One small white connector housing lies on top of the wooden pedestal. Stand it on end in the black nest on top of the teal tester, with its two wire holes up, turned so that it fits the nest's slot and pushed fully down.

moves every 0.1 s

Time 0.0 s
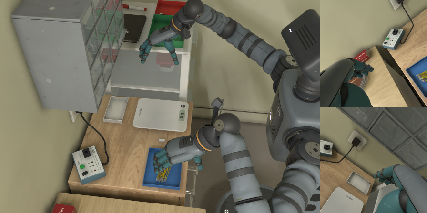C545 R497674482500600500401500512096t515488623i521606624m504606625r487607622l472604602e560664519 L511692387500600500599500488096t515512623i521394624m504394625r487393622l472396602e555670325

R501500500 L501500500
Lm500502500
Li498500500m500519499r500511501l500502501
Li496500500m500544485r500542494l502524507
Li495500500m501554462r502563467l506554496
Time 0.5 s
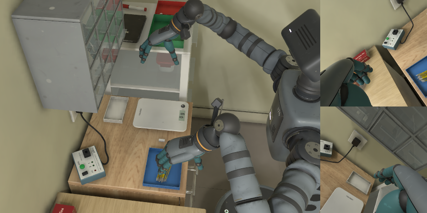C545 R497674482500600500401500512096t515488623i521606624m504606625r487607622l472604602e560664519 L511692387500600500599500488085t515512623i518395624m504430616r487425619l473413608e555670325

Lm502539457r503549448l507560468
Li498500500m502516471l504536455
Lm501503489l501509466
Lm500501494l500499488
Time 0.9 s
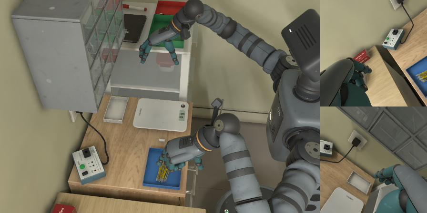C545 R497674482500600500401500512096t515488623i521606624m504606625r487607622l472604602e560664519 L511692387500600500599500488072t515512623i515395624m506456579r490461571l478462564e555670325

Lm500500495r500499495l501500495
R501501500 L501501500l501500497
R501507500e499508499 L501507500l500499497e499508501
R502515501e499516499 L501514500e499516501
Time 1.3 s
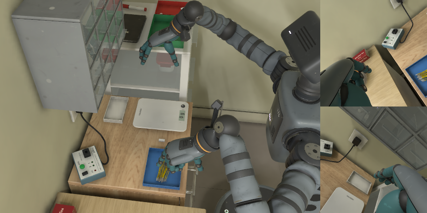C545 R497676482500600500401500512096t515488623i521606624m504606625r487607622l472604602e560665519 L512695387500600500599500488072t515512623i515394624m506456574r490460566l479461560e555672325

R501520501e499521499 L501520500e499521501
R501524500e500523500 L501525501e499523500
R501526500e500525501 L501526500e500524500
R502524500e500523500 L501523500e500523500
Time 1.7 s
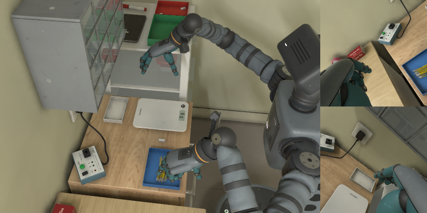C545 R497687482500600500401500512096t515488623i521606624m504606625r487607622l472604602e560676519 L511706387500600500599500488072t515512623i515394624m506456574r490460566l479461560e555682324

R501520500e499521499 L501520500e499521501
R501519500e499521499 L501520500e499521501
R501520500e499521499 L501520500e499521501
R501522500e499522500 L501521500e499522501
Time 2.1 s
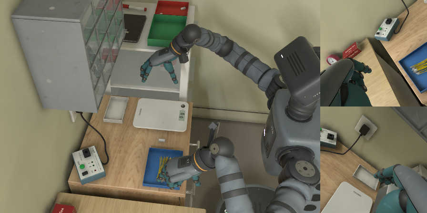C545 R497697482500600500401500512096t515488623i521606624m504606625r487607622l472604602e560685519 L511715387500600500599500488072t515512623i515394624m506456574r490460566l479461560e555691324

R501518500e499519499 L501518500e499519501
R501516500e499518499 L501516500e499518502
R502513500e498517497 L501513500e497518502
R501507500 L501507501e498511501
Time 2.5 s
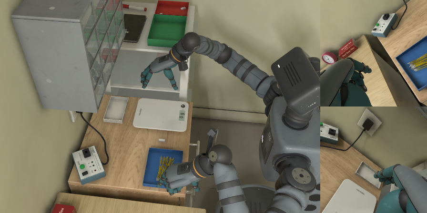C545 R497703482500600500401500512096t515488623i521606624m504606625r487607622l472604602e560693519 L511722387500600500599500488072t515512623i515394624m506456574r490460566l479461560e555700325

hold
hold
hold
hold
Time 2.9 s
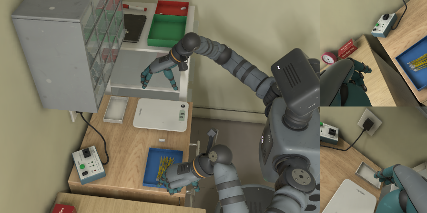C545 R497704482500600500401500512096t515488623i521606624m504606625r487607622l472604602e560694518 L512722387500600500599500488072t515512623i515394624m506456574r490460566l479461560e555700325

L501501501500501500500
L500501509499505502500t500494502i500505502
L499502518497509504500t500489502i500511502
L498504525496513505500t500489501i500511501
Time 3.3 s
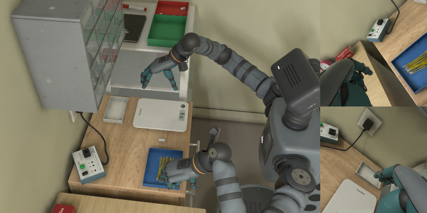C545 R497704482500600500401500512096t515488623i521606624m504606625r487607622l472604602e560694518 L511723392496600497597503478059t515504625i515403626m506456574r490460566l479461560e553700327

L497504529496516506500t500490499i500512496
L497504529496517507500t500492495i500510491
L497504529496517507500t499490490i500512484
L497504529497516507500t501488483i501511486
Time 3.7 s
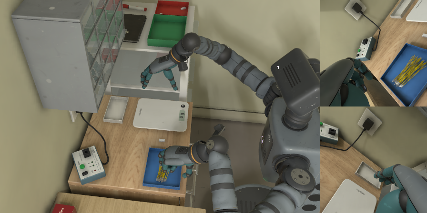C545 R497704482500600500401500512096t515488623i521606624m504606625r487607622l472604602e560694518 L508725405485599493588510453037t515490617i516420612m506456574r490460566l479461560e546701333

L497504528497516507500t501490487i501510492
L498504527496517507500t501489492i501510498
L498503527496517507500t500490498i501511500
L498503528496516506500t501489499i501510500
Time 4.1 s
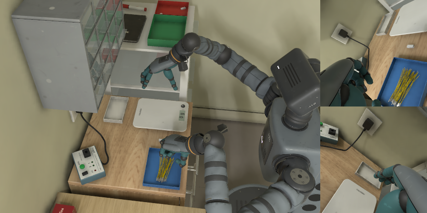C545 R497704482500600500401500512096t515488623i521606624m504606625r487607622l472604602e560694518 L506726418473596492571514432017t516477607i517434608m506456574r490460566l479461560e540702339

L497504528496516506500i501505500
L497504527497517507500t501495500i501503500
L498504526497517507500t500498500i500501500e493502511
L498504526497516507500t500501498i501506497m500500499r500500499l500500499
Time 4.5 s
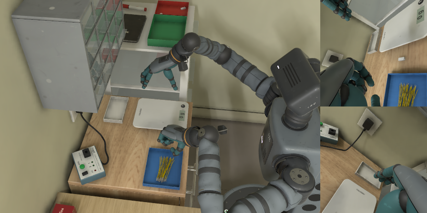C545 R497704482500600500401500512096t515488623i521606624m504606625r487607622l472604602e560694518 L504728430462592495550516415008t517470607i518438608m506456574r490460566l478461560e536703346

L498505527496516507500t500501500i500501500m500500501r499500500l501500500
L498506527496517507500t500499500i500501500m500500501r500500501
L498506526497517506500t501492498i501505498m500500498r500500499l500500499
L498508526497516506500t500498500i499499500m500500499r501500500l500501500
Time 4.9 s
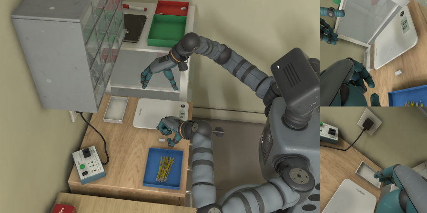C545 R497704482500600500401500512096t515488623i521606624m504606625r487607622l472604602e560694519 L503730441454589499528514405004t518468606i519441607m506457574r490460566l479461559e532705353

L498509526496516506500t500500501i499497501m500500501r500500501
L498510525496516507500r500500501l500500501
L498513523497515506500m500500501
L499520520497514506500
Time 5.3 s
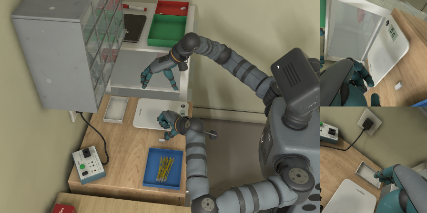C545 R497704482500600500401500512096t515488623i521606624m504606625r487607622l472604602e560694519 L501736454445583507500509400006t518468607i518438608m506457575r490460566l478461560e530707361

L499527515498513505500
L500530507499510504500
L501528501499506503500
L501517499
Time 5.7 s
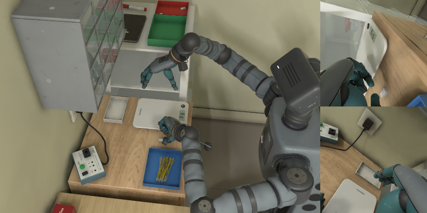C545 R497704482500600500401500512096t515488623i521606624m504606625r487607622l472604602e560694519 L501749458442581512487505401006t518468607i518438608m506457575r490460566l478461560e530714363

hold
L501500499500500500500
hold
L501500499
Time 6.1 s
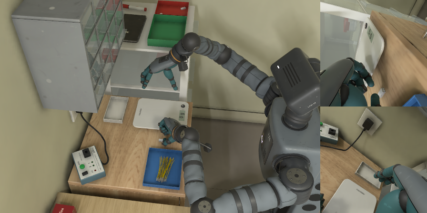C545 R497704482500600500401500512096t515488623i521606624m504606625r487607622l472604602e560694519 L501749457442581512487505401006t518468607i518438608m506457575r490460566l478461560e530715363

L501504500
L501508500
L501509500e500502501
L502508500
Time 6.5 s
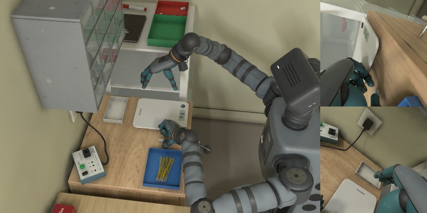C545 R497704482500600500401500512096t515488623i521606624m504606625r487607622l472604602e560694519 L501753458442581512487505401006t518468607i518438608m506457575r490460566l478461560e530716363

L501506500
L501505500
hold
hold
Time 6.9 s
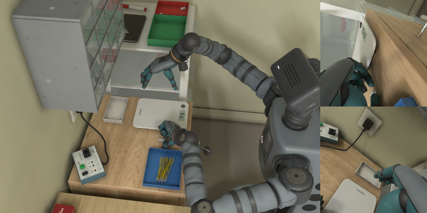C545 R497704482500600500401500512096t515488623i521606624m504606625r487607622l472604602e560694518 L501754458442580512487506401006t517468606i518438608m506457575r490460566l478461560e530717363

R501500500 L501502499t500497500i500502500
Lt500495500i500505500
hold
Li501505500
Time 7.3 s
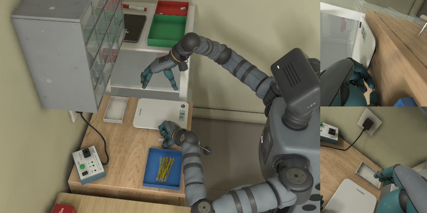C545 R497704482500600500401500512096t515488623i521606624m504606625r487607622l472604602e560694519 L501754458442581512487506401000t517464606i518442608m506457574r490460566l478461560e530717363

Li501505500
Lt501503500i500501500
Lt501499498i500503498m500500498r500500498l500500499
Lt501496497i501504497m500500497r500500497l501500497
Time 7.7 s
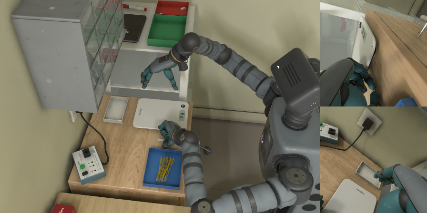C545 R497704482500600500401500512096t515488623i521606624m504606625r487607622l472604602e560694519 L501754458442581512487506401000t517465606i519444608m506457573r490460565l478461559e530717363

Lt501493497i501507496m500500497r500500497
Li501507497m500500497r500500497l501499497
Lm500500497r500500497
Lm500500497r500500497l500500498
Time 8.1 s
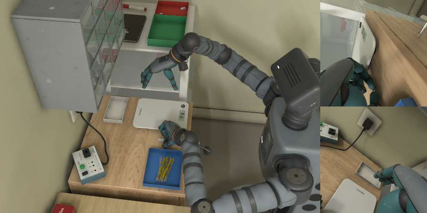C545 R498704482500600500401500512096t515488623i521606624m504606625r487607622l472604602e560694519 L501754458442581512487506401000t517465606i519444608m507456569r490460561l479460556e530717363

Lm500500497r500500497l500500498
hold
L501498499m500500497r500499497l500499498
L500495499
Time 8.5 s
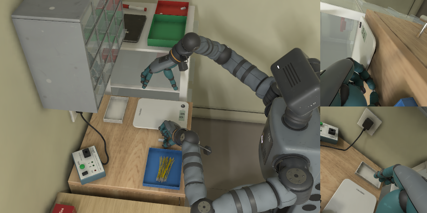C545 R497704482500600500401500512096t515488623i521606624m504606625r487607622l472604602e560694519 L501753458442581512487505401000t517465606i519444608m507456566r491459558l479460553e530717363

L499491499501500499500t501494497i501506497m500500497l500499498
L499490499502498497500t501497498i501504498m500499498r499499499
L497490499503497495500i501503498m500499499r499498500
L495489499503496494500m500499501l500500501
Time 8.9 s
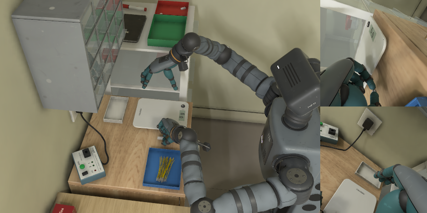C545 R497704482500600500401500512096t515488623i521606624m504606625r487607622l472604602e560694519 L500750458446583513490508401000t518465606i519445608m507456563r490458557l478459552e530715363

L492490498504495492500t500497499m500500502
L490491498505494489500r500500501
L486492497506492488500
L485493497506492488500
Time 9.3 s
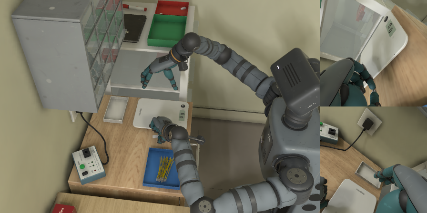C545 R497704482500600500401500512096t515488623i521606624m504606625r487607622l472604602e560694519 L495746457460590515503517402000t518465606i519445608m507456565r490458558l478459553e530714363

L484494497506492487500
L482494498507491486500
L482496497507491486500
L482496497507491486500
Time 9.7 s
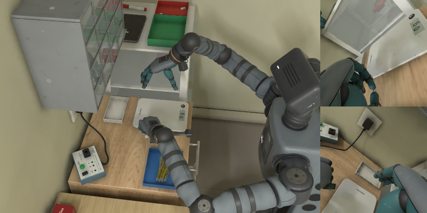C545 R497704482500600500401500512096t515488623i521606624m504606625r487607622l472604602e560694519 L487744456478596520521525405000t518465606i519445608m507456565r490458558l478459553e529715364

L482496496507491486500
L483497495507491486500
L484497493507491486500
L485497492506491486500
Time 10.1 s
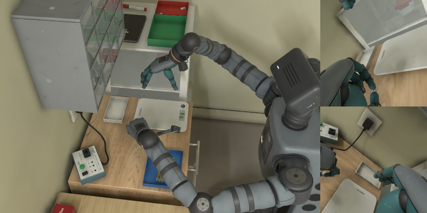C545 R497704482500600500401500512096t515488623i521606624m504606625r487607622l472604602e560694519 L480743454496596528540528412000t518465606i519445608m507456565r490458558l478459553e529716367

L486498490506491486500
L488499488507491486500
L489499485507491486500
L490499483507491486500
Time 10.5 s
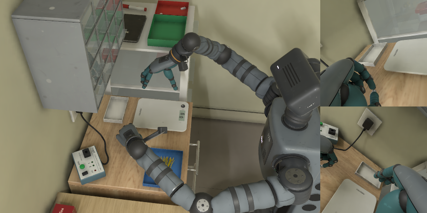C545 R497704482500600500401500512096t515488623i521606624m504606625r487607622l472604602e560694519 L475742449513591539557525422000t518465606i519445608m507456565r490458558l478459553e529717368

L491500482507491486500
L493502480506491486500
L494502477506491486500e502501491
L495502476507491486500
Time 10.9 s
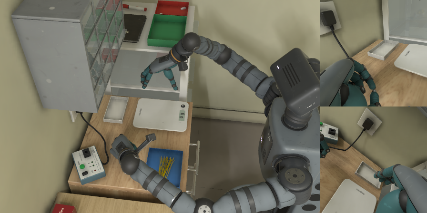C545 R497704482500600500401500512096t515488623i521606624m504606625r487607622l472604602e560694519 L471743440526582551572518433000t518465606i519445608m507456565r490458558l478459553e530719364

L496502476507491486500
L497503476506492486500
L497503478506492487500
L497505480506492487500
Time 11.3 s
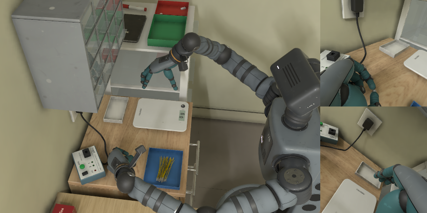C545 R497704482500600500401500512096t515488623i521606624m504606625r487607622l472604602e560694519 L470744431535570562583508445000t518465606i519445608m507456565r490458558l478459553e532721359

L498509485505493488500
L500512490504494491500
L501512495503497494500
L501509498t501496498i500502499m500500501
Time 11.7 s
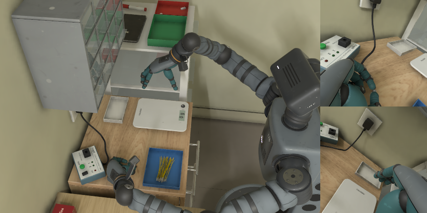C545 R497704482500600500401500512096t515488623i521606624m504606625r487607622l472604602e560694519 L469749427539561569587500451000t518465606i519445608m507456565r490458558l478459553e533724358

L502506500500499500500
hold
hold
hold
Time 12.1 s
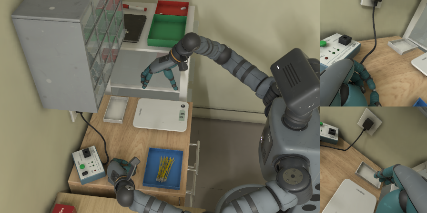C545 R497704482500600500401500512096t515488623i521606624m504606625r487607622l472604602e560694519 L469750427538562569588500452000t518465606i519444608m507456566r490458558l478459553e534725357

hold
hold
L502499500
hold
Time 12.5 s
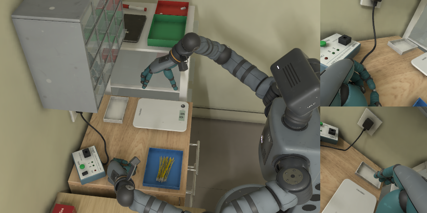C545 R497704482500600500401500512096t515488623i521606624m504606625r487607622l472604602e560694519 L469750427538562569588500452000t518465606i519444608m507456566r490458558l478459553e534725357

hold
Lt500498499i500502499
Lt500499500i500501500
Lt500501500i500499500
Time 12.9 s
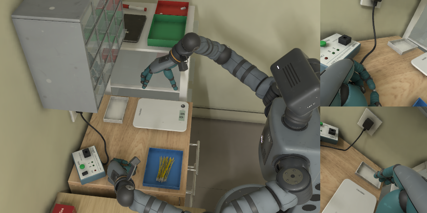C545 R497704482500600500401500512096t515488623i521606624m504606625r487607622l472604602e560694519 L469750427538562569588500452000t518465606i519444608m507456566r490458558l478459553e534725357

Lt500502500i500498500
Lt500503500i500497500
Lt500506500i499493500m500500502r500501502l500501502
Li499493500m500501505r500502503l501502503
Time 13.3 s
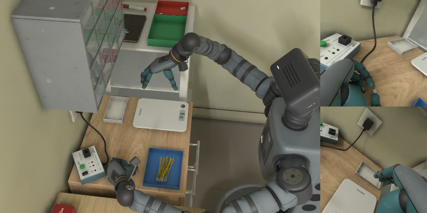C545 R497704482500600500401500512096t515488623i521606624m504606625r487607622l472604602e560694519 L469750427538562569588500452007t518469606i518438608m507456568r490459559l478460554e534725357

Lm500500505r500502504l500501502
Lm500500505r500502503l500500502
Lr500501503l500500502
hold
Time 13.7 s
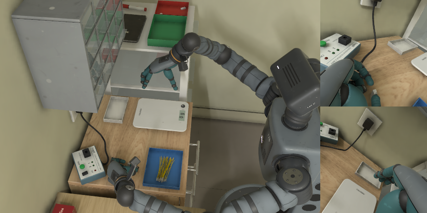C545 R497704482500600500401500512096t515488623i521606624m504606625r487607622l472604602e560694519 L469750427538562569588500452011t518471606i518435608m507456573r490461564l478460557e534725357

Lt499500500r500500502l501500502
Lm500500501
Lr500499501l500500502
Lr500499501l500500501
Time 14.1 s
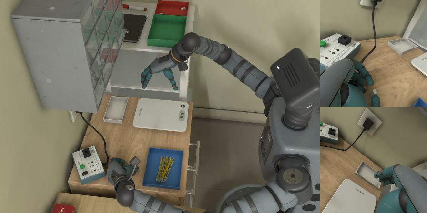C545 R497704482500600500401500512096t515488623i521606624m504606625r487607622l472604602e560694519 L469750427538562569588500452010t517471606i518435608m507456574r490460565l478461559e534725357

hold
L502499501496500502500
L502500501491500505500
L502499501487500508500
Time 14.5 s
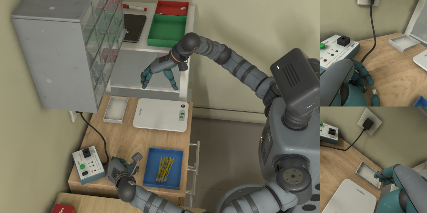C545 R497704482500600500401500512096t515488623i521606624m504606625r487607622l472604602e560694519 L470750428534570563588500452010t517471606i518435608m507456574r490460566l478460559e534724356

L503500501484500509500
L502500501484500509500
L502500501484500509500e496482500
L502499501484500509500
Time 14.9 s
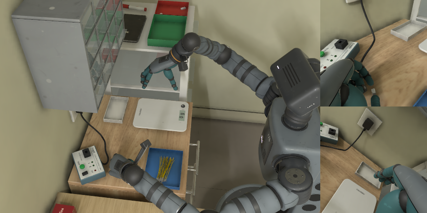C545 R497704482500600500401500512096t515488623i521606624m504606625r487607622l472604602e560694519 L470751427523587543588500452010t517471606i518435608m507456574r490460566l478460559e533717355

L502499500484500509500
L502499501484500509500
L502499501483500509500
L502499500483500509500
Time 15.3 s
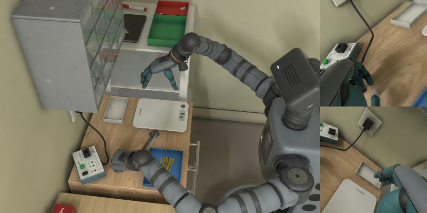C545 R497704482500600500401500512096t515488623i521606624m504606625r487607622l472604602e560694519 L469751427510598519588500452010t517471606i518435608m507456574r490460566l478460559e532711356

L501499500484500509500
L501499501484500509500
L502500501484500509500
L502500501484500509500
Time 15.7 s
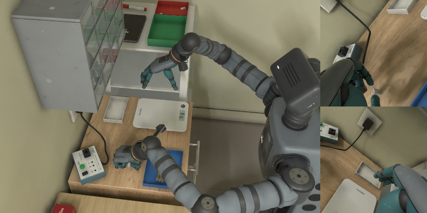C545 R497704482500600500401500512096t515488623i521606624m504606625r487607622l472604602e560694519 L469751426497600494588500452010t517471606i518435608m507456574r490460566l478460559e530706360

L502499500484500509500
L502499500484500509500
L501500501484500509500
L501500500484500508500
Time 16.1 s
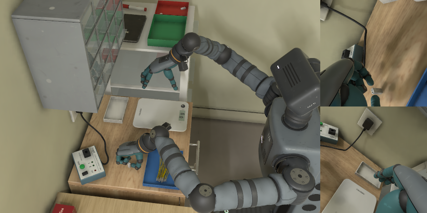C545 R497704482500600500401500512096t515488623i521606624m504606625r487607622l472604602e560694519 L469751425483594470588500452010t517471606i518435608m507456574r490460566l478460559e529703366

L502499500483500509500
L502500500483500509500e498493521
L501500501484500509500
L501499500484500509500
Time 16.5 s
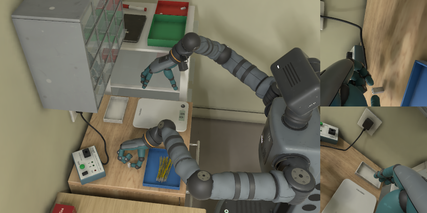C545 R497704482500600500401500512096t515488623i521606624m504606625r487607622l472604602e560694519 L468750425471580447588500452010t517471606i518435608m507456574r490460566l478460559e528700375

L501500500484500509500
L501500500484500509500
L502500500484500508500
L502501500486500507500
